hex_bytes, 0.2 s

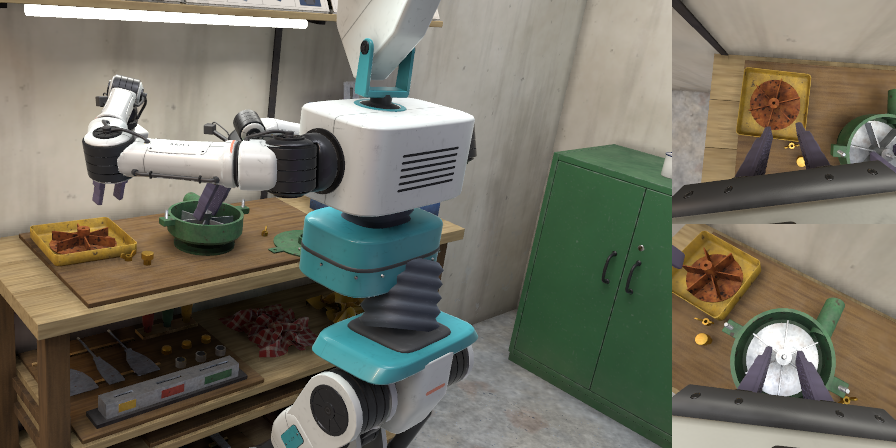R -249 610 1658, -36 91 19, 48 1 88, 44. L -452 553 1537, -18 97 18, 60 -3 80, 44. Base. Camera 708, 4 34 94, 99 -12 0

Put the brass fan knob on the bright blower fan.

83180176F800800800A7058F8C978785B6866B9A24800800800
